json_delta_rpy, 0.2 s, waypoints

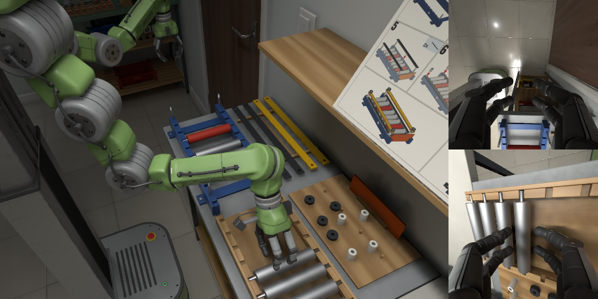R 437 -496 60, 0 -39 -92, 1 92 -39, 36, tips 19 -26 146, 18 26 146, -18 26 147, -18 -26 146. L 443 420 171, 0 0 -100, 100 0 0, 33, tips 18 25 147, 18 -25 147, -18 -25 147, -18 25 147. Base. Camera 190 -835 799, 25 69 -68, 92 -39 -5

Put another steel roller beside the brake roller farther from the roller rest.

{"right": {"position": {"x": 0.8, "y": -6.6, "z": -15.6}, "rotation": {"roll": 0.5, "pitch": -0.1, "yaw": 0.0}, "grip": 0.28, "index": {"index_x": 0.0, "index_y": 0.5, "index_z": -0.1}, "middle": {"middle_x": 0.0, "middle_y": 0.5, "middle_z": -0.1}, "ring": {"ring_x": 0.0, "ring_y": 0.6, "ring_z": -0.1}}, "left": {"position": {"x": -0.2, "y": -0.2, "z": -0.5}, "rotation": {"roll": -0.1, "pitch": 0.0, "yaw": 0.0}, "index": {"index_x": 0.0, "index_y": 0.3, "index_z": 0.1}, "middle": {"middle_x": 0.0, "middle_y": 0.3, "middle_z": 0.1}, "ring": {"ring_x": 0.0, "ring_y": -0.3, "ring_z": 0.1}}}
